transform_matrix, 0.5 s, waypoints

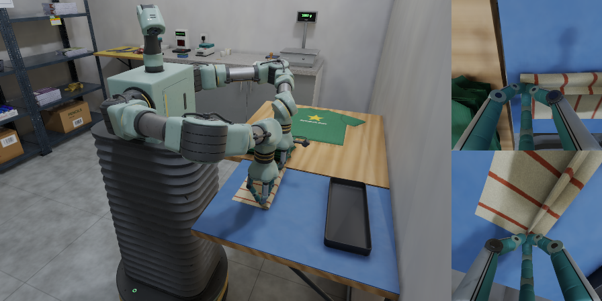R 452 -94 30, 0 0 -100, 100 -3 0, 0, tips 0 -10 147, 6 4 148, -5 4 147. L 458 133 29, 0 0 -100, 47 -88 0, 1, tips 0 6 148, 7 -5 148, -9 -6 148. Base. Camera 637 -854 628, -33 81 -48, 93 38 0
right matrix: 0.027 1.000 0.001 0.452 1.000 -0.027 0.004 -0.094 0.004 0.001 -1.000 0.030; gripper: 0.000; thumb: 0.000 -0.010 0.147; index: 0.006 0.004 0.148; middle: -0.005 0.004 0.147
left matrix: 0.880 0.474 0.001 0.458 0.474 -0.880 0.003 0.133 0.003 -0.002 -1.000 0.029; gripper: 0.001; thumb: 0.000 0.006 0.148; index: 0.007 -0.005 0.148; middle: -0.009 -0.006 0.148
base: 0.000 0.000 0.000

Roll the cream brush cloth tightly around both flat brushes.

right matrix: 0.027 1.000 0.000 0.449 1.000 -0.027 0.004 -0.094 0.004 -0.001 -1.000 0.026; gripper: 0.017; thumb: 0.000 -0.016 0.147; index: 0.014 0.008 0.147; middle: -0.014 0.008 0.146
left matrix: 0.881 0.474 0.000 0.455 0.474 -0.881 0.003 0.134 0.001 -0.003 -1.000 0.026; gripper: 0.018; thumb: 0.000 0.017 0.147; index: 0.015 -0.008 0.146; middle: -0.015 -0.008 0.146
